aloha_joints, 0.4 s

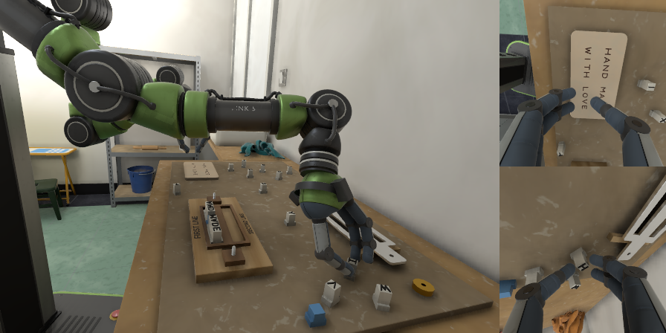R joints -2 46 46 -34 -100 -27, 777 -284 845, 48 -22 -85, 75 60 27, 21, tips 0 -19 145, 12 18 147, -12 19 146. L joints -4 -9 139 -11 -91 -167, 413 221 900, -1 0 -100, 97 23 -1, 22, tips 0 20 146, 12 -19 147, -12 -19 146. Torso joints 569. Base. Camera 596 -625 1080, 2 96 -27, 100 0 7
[-0.065, -0.165, 2.428, -0.190, -1.591, -2.921, 0.17, 0.000, 0.020, 0.146, 0.012, -0.019, 0.147, -0.012, -0.019, 0.146, -0.044, 0.811, 0.799, -0.591, -1.744, -0.464, 0.16, 0.000, -0.019, 0.145, 0.012, 0.018, 0.147, -0.012, 0.019, 0.146, 0.569, 0.000, 0.000, 0.000]

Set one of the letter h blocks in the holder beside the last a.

[-0.065, -0.165, 2.428, -0.190, -1.591, -2.921, 0.17, 0.000, 0.020, 0.147, 0.012, -0.018, 0.147, -0.012, -0.019, 0.146, -0.044, 0.813, 0.792, -0.590, -1.739, -0.461, 0.09, 0.000, -0.014, 0.145, 0.012, 0.012, 0.147, -0.012, 0.014, 0.146, 0.569, 0.000, 0.000, 0.000]
